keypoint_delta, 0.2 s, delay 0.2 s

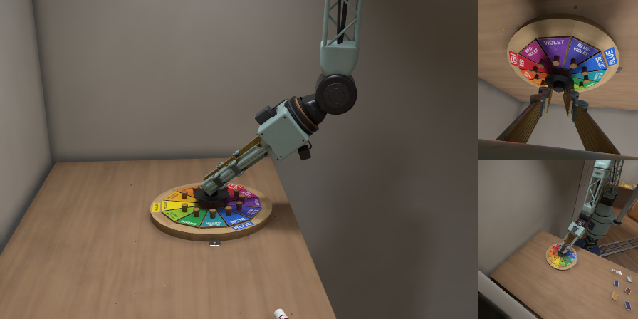R -55 497 1195, -76 64 10, -13 0 -99, 30. Base. Camera 577, 0 35 94, 100 0 0

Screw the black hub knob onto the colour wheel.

R500507500496500470504500529 B500500500
